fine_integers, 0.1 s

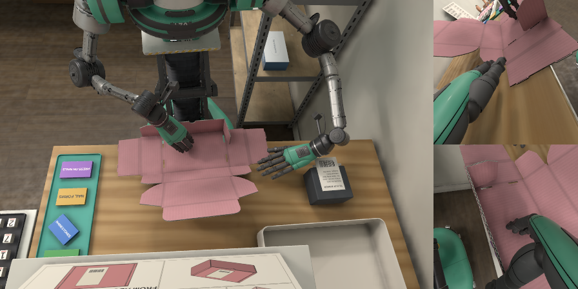R 342 -47 817, -38 2 -92, 70 65 -28, 96, tips 16 -9 123, 21 106 124, 4 108 125, -12 111 120, -28 105 102. L 497 309 780, 4 -19 -98, -11 98 -19, 30, tips 55 -104 74, 27 -143 97, 4 -154 101, -18 -145 98, -40 -123 85. Base. Camera 816 -26 1696, -42 11 -90, 15 99 5
34165,-4668,81689,-11574,-25184,2051,9600,1564,-889,12311,2144,10604,12411,353,10779,12463,-1216,11125,12013,-2813,10492,10188,49696,30892,77986,-1807,30980,-2953,2981,5544,-10378,7411,2661,-14330,9726,401,-15387,10128,-1767,-14459,9781,-4018,-12307,8485,0,0,0

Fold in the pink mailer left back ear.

34049,-4739,80747,-11425,-24869,2535,9600,1523,-716,12374,2138,10598,12431,108,11852,12233,-1416,10825,12113,-2812,10494,10194,54626,30024,78144,-2082,31044,-2383,2986,5577,-10362,7413,2653,-14334,9721,382,-15390,10147,-1842,-14458,9738,-4028,-12315,8475,0,0,1
